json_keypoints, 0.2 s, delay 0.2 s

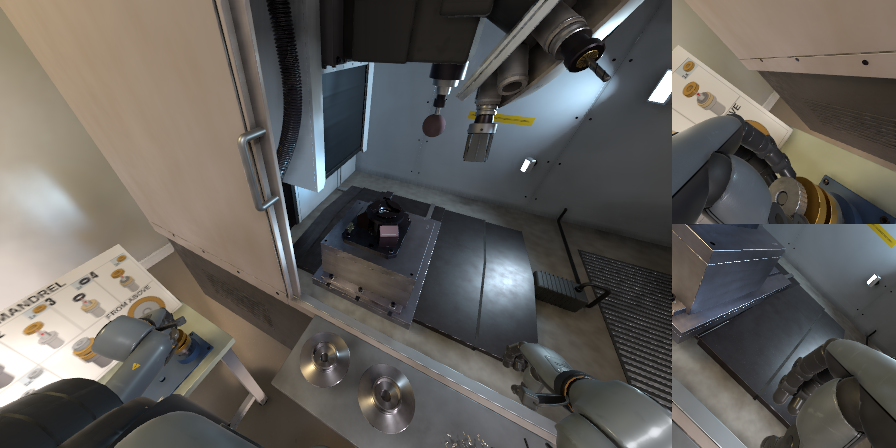R 410 -276 239, 1 0 -100, 100 0 1, 30, tips 17 23 124, 26 70 125, 6 70 124, -15 71 121. L 239 577 136, -1 0 -100, -55 -83 1, 31, tips 17 -21 123, 25 -68 125, 6 -69 125, -13 -41 59. Base. Head 20 40. Camera 130 29 796, 72 26 -64, 34 -94 0
{"right": {"points": [408.9, -275.9, 358.9, 384.6, -276.5, 238.7, 434.9, -276.5, 239.1], "thumb": [17.0, 23.4, 123.6], "index": [25.6, 70.2, 124.5], "middle": [5.6, 70.2, 124.5], "ring": [-14.7, 70.7, 121.2]}, "left": {"points": [239.9, 577.0, 255.6, 224.7, 555.7, 135.8, 252.9, 598.1, 135.5], "thumb": [17.4, -21.0, 123.5], "index": [25.4, -67.6, 124.8], "middle": [5.6, -69.3, 124.7], "ring": [-13.3, -40.7, 59.4]}, "base": [0.0, 0.0, 0.000], "head": [0.351, 0.699]}

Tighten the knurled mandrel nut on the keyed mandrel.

{"right": {"points": [408.7, -275.5, 358.9, 384.5, -276.1, 238.7, 434.8, -276.2, 239.0], "thumb": [17.1, 23.9, 123.7], "index": [25.6, 70.5, 124.6], "middle": [5.6, 69.7, 124.7], "ring": [-15.1, 71.1, 121.3]}, "left": {"points": [238.7, 578.9, 257.7, 221.5, 573.0, 137.8, 255.7, 584.3, 137.7], "thumb": [16.8, -36.0, 120.4], "index": [24.5, -59.2, 122.8], "middle": [5.6, -61.1, 121.8], "ring": [-13.3, -42.1, 56.7]}, "base": [-0.1, 0.0, 0.000], "head": [0.349, 0.698]}
